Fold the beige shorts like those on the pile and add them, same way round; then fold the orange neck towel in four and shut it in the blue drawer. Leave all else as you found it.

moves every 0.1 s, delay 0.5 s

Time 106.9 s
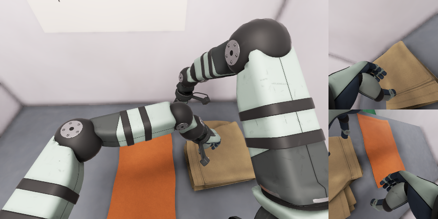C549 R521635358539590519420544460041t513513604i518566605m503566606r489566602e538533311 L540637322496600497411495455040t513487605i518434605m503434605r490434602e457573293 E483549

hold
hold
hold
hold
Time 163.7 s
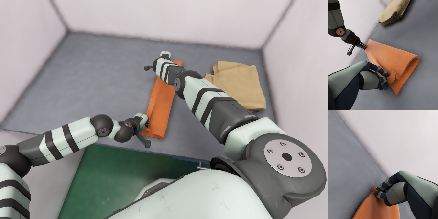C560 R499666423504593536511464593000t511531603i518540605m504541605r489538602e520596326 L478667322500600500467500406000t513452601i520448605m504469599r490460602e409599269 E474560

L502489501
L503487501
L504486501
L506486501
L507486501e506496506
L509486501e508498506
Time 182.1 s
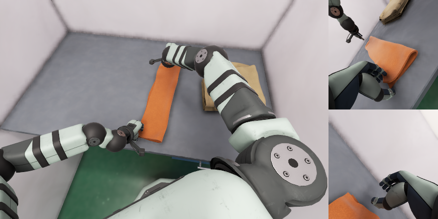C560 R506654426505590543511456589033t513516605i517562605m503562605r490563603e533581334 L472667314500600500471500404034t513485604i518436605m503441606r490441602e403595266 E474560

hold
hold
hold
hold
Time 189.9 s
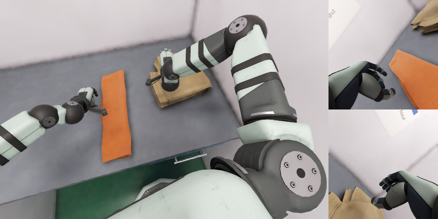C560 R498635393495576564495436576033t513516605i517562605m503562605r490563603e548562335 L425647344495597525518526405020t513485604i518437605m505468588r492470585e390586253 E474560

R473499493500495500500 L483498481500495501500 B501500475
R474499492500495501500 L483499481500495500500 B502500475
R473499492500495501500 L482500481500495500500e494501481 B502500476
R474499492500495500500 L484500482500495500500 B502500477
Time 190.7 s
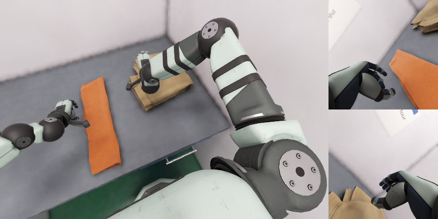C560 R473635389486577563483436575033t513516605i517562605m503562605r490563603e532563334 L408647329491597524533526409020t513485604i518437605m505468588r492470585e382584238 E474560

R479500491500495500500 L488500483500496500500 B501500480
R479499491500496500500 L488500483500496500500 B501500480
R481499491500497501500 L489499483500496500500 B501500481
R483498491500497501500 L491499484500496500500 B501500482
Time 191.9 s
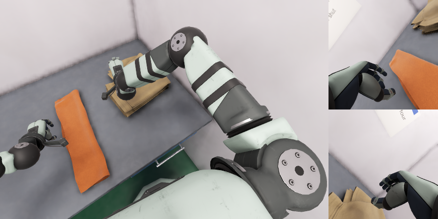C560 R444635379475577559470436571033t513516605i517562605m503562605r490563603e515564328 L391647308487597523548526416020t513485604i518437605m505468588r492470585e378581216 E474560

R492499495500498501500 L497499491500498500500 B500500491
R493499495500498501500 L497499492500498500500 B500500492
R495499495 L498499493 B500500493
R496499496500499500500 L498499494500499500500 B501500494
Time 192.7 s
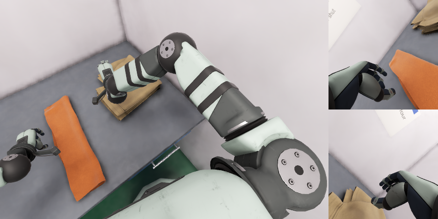C560 R434635374471577557466436569033t513516605i517562605m503562605r490563603e509565325 L386648300486597521554526420020t513485604i518437605m505468588r492470585e379579208 E474560

hold
hold
hold
hold
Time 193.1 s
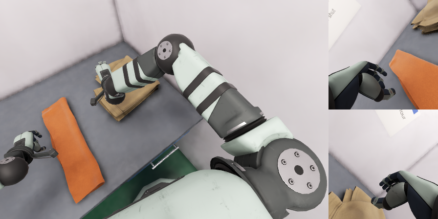C560 R432635372470577557465436568033t513516605i517562605m503562605r490563603e508566325 L385648298486597521555526420020t513485604i518437605m505468588r492470585e379579206 E474560

hold
R502498499e500502500 L502498499e500503501
Re501503500 Le500505500
Re502505501 Le500507500
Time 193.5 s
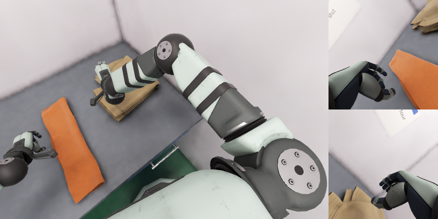C560 R432635372470577557464436568033t513516605i517562605m503562605r490563603e508565325 L385648298486597521555526420020t513485604i518437605m505468588r492470585e379579206 E474560

R501498500e502505501 Le500508500
Re503506500 Le500510500
Re503507500 Le499511501
Re504509500 L501498499e499513502
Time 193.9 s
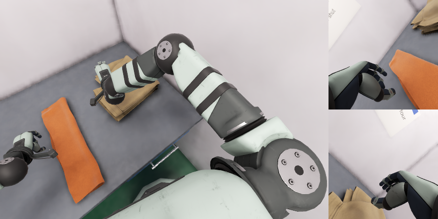C560 R432634372470577557464436568033t513516605i517562605m503562605r490563603e508565325 L385647298486597521555526420020t513485604i518437605m505468588r492470585e379579206 E474560

Re505509500 Le499514502
Re505509500 Le499514503
R501498499e505510500 Le499514504
Re505510500 Le499515505
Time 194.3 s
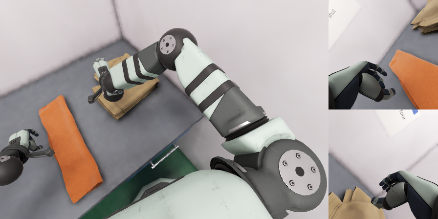C560 R432630372470577557464436568033t513516605i517562605m503562605r490563603e509562325 L385642298486597521555526420020t513485604i518437605m505468588r492470585e379578205 E474560

Re504510499 Le499515505
Re504510499 Le499515505
Re504510499 L501499499e499514505
Re504510498 Le500513505
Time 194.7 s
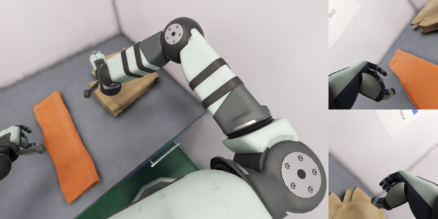C560 R432621372470577556464436568033t513516605i517562605m503562605r490563603e512556325 L385633298486597522555526420020t513485604i518437605m505468588r492470585e379574205 E474560

Re504511498 Le500514506
Re503511498 Le500513506
Re502509498 Le500511505
Re501508499 Le500509504
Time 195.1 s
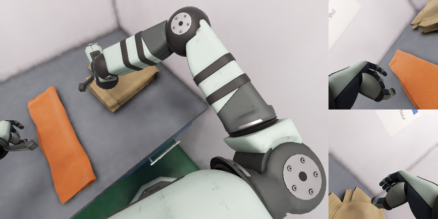C560 R432612372470577556464436568033t513516605i517562605m503562605r490563603e514551325 L385624298486597522555526420020t513485604i518437605m505468588r492470585e378571206 E474560

R501500499e501507499 Le500507504
Re500506499 L502500499
R502500500
hold
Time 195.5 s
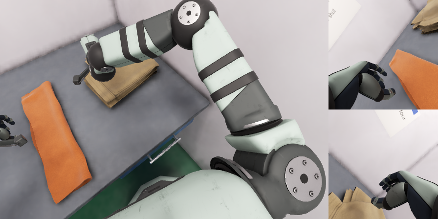C560 R432603372470577557464436568033t513516605i517562605m503562605r490563603e516547325 L385615298486597522555526420020t513485604i518437605m505468588r492470585e378568208 E474560

hold
hold
L499500505499500500500t500499500i500501500m499479514r497478514
R501500499 L496499512m499472516r497472516
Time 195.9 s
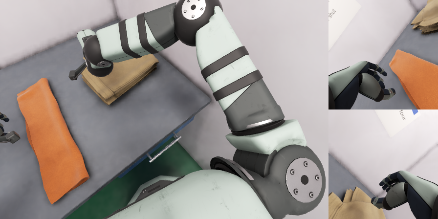C560 R432598372470577557464436568033t513516605i517562605m503562605r490563603e517544324 L385611298486597522555526420020t513485604i518437605m505468588r492470585e378566209 E474560

L494499519498499499500r498474513
L492500524498499499500t500499500m500485505r500486505
L491500529498500499500r500492502
L490501530498500498500m500497501e501502528
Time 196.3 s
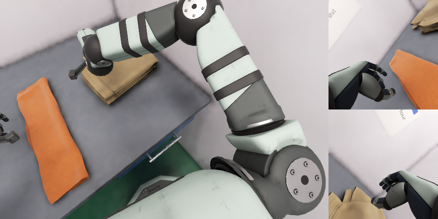C560 R432598372470577557464436568033t513516605i517562605m503562605r490563603e517544324 L385610298486597522555526420020t513485604i518437605m505468588r492470585e378566209 E474560

L490501531498499498500
L490502531498499498500
L491502531498500499500
L491503529497500499500
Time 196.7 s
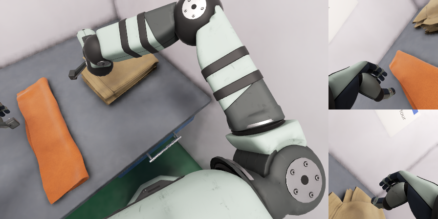C560 R432598372470577557464436568033t513516605i517562605m503562605r490563603e517544324 L381611307487597519556523420032t513484604i518438605m504440604r489442601e378565215 E474560

L491503529497500499500
L491503529498499498500
L492504529498499498500
L492506528497499498500
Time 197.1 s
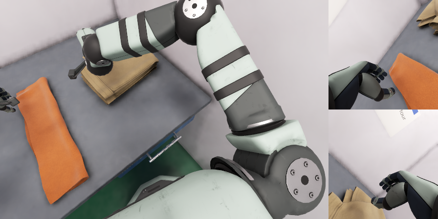C560 R432597372470577557464436568033t513516605i517562605m503562605r490563603e517544324 L376611320490598515557518420033t513483604i518438605m504438605r489438602e379565227 E474560

L492510529496499498500e517505534
L492514529496499498500
L493518527496499497500
L494520522497499497500
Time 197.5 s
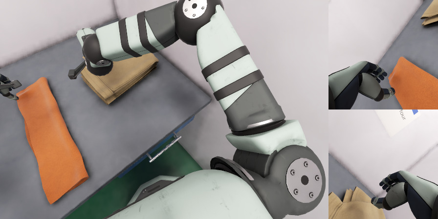C560 R432597372470577557464436568033t513516605i517562605m503562605r490563603e517544324 L372613332493599511558513419033t513483604i518438605m504438605r489438602e382563239 E474560

L496521515498499498500
L498520508498500499500
L500515503
L500512501
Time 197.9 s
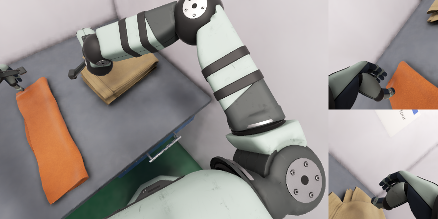C560 R432597372470577557464436568033t513516605i517562605m503562605r490563603e517544324 L368619344496600504559506419033t513483604i518438605m504438605r489438602e389564253 E474560

L501509499
L502507499
L502506499
L501505499
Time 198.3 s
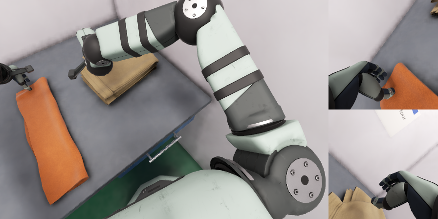C560 R432597372470577557464436568033t513516605i517562605m503562605r490563603e517544324 L366627350499600500559501420033t513483604i518438605m504438605r489438602e396567264 E474560

L501503499
L501502499
hold
hold
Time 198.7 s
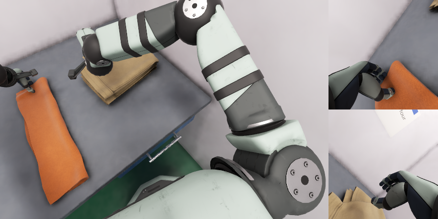C560 R432597372470577557464436568033t513516605i517562605m503562605r490563603e517544324 L366631350499600501559501420033t513483604i518438605m504438605r489438602e397570264 E474560

L501503498
L502504498m499499500
hold
Li500501500
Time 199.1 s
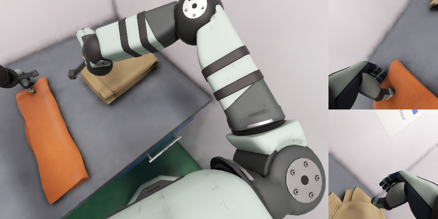C560 R432597372470577557464436568033t513516605i517562605m503562605r490563603e517544324 L365632351499600501559501420033t513484604i518438605m504438605r489438602e397570265 E474560

Lt500500501
Lm500500501
Lt500499500i500502500m501501500r500502500
Lt500496500i500505500m501505500r500505500
L502504498t500495500
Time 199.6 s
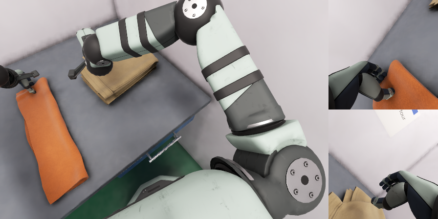C560 R432597372470577557464436568033t513516605i517562605m503562605r490563603e516544324 L365632351499600501560501420033t512483604i518438605m503438605r489438602e396571265 E474560

L502504497i500505500m500505500r500505500
L502504497t501495500i500505500m500505500r500505500
L502504497t501494500i500505500m500505500r500505500
L502504497i500505500m500505500r500505500
L502504497t501494500i500506500m500505500r500505500
L502504496t501493500i500506500m500505500r500505500
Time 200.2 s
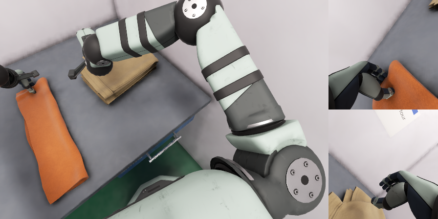C560 R431597372470577557464436568033t513516605i517562605m503562605r490563603e516544324 L366632351499600501559501420028t512482605i518442605m504441605r489442602e396571265 E474560

Lt501493500i500507500m500505500r500505500
L502504496t501492499i500508499m500506499r500505500
Lt501497499i500503499m500506500r500505500
L501505497m500506500r500505500
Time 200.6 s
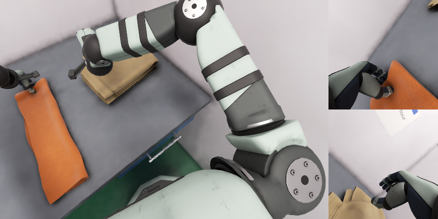C560 R431597372470577557464436568033t513516605i517562605m503562605r490563603e516544324 L366632350499600501559501420020t512479605i518446606m504446605r489447602e396570264 E474560

Lm500506500r500505500
Lm500507499r500506500
Lm500507499
Lt502488497i499506498m500504498r500501500
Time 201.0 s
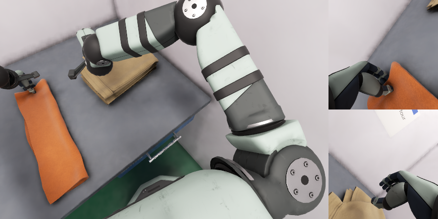C560 R431597372470577557464436568033t513516605i517562605m503562605r490563603e516544324 L367632349499600501559502420014t511476606i518450607m503450606r489453602e395570263 E474560

Lt504472490i499515494m501508495
Lt506459479i498523489m501512492
Lt507458476i498523488m501513492
Lr500501500
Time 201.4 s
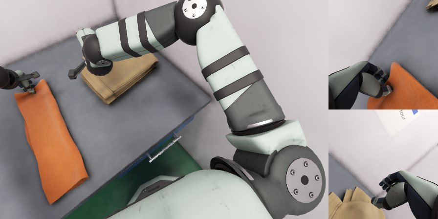C560 R432597372470577557464436568033t513516605i517562605m503562605r490563603e516544324 L367632349499600501559502420012t511477605i518450606m503455606r489459602e395570263 E474560

Lt507460476m500514492
Li498522488r501503499
L501504498t507460476m501515492
L501503498i498523488
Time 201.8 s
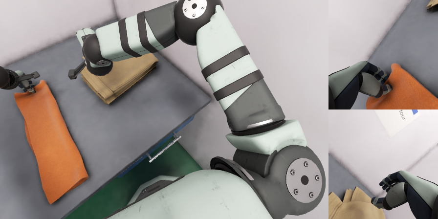C560 R432597372470577557464436568033t513516605i517562605m503562605r490563603e516544324 L367632349499600501559502420005t511473604i518455604m504456606r489460603e395570263 E474560

L501502498
L501501497t508459475m502516491
L501499497i498524487
L501496497
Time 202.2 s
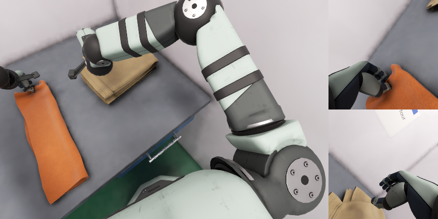C560 R431597372470577557464436568033t513516605i517562605m503562605r490563603e516544324 L367632349499600501559502420003t511472604i518455605m504456606r489460603e394570263 E474560

L502492497501500501500m502516491
L503488496503500502500t508458475
L504486495503500503500m502516491
L504486495503500503500
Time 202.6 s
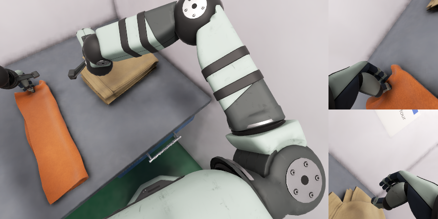C560 R432597372470577557464436568033t513516605i517562605m503562605r490563603e517544324 L367632349499600501559501420003t511472604i517455605m503457606r489460603e395570263 E474560

L504487495504500503500i497524486e493500490
L504488495504500502500t508457474m502517490e493501491
L503493496i497525486e497501496
L502496499
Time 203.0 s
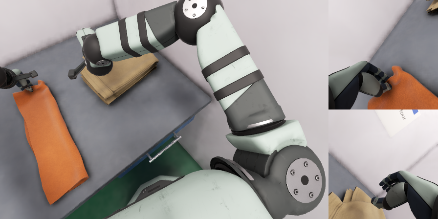C560 R432597372470577557464436568033t513516605i517562605m503562605r490563603e517544323 L367629348497600503559504420003t511472604i518456605m503457606r489460603e393569260 E474560

hold
hold
L502499499
hold
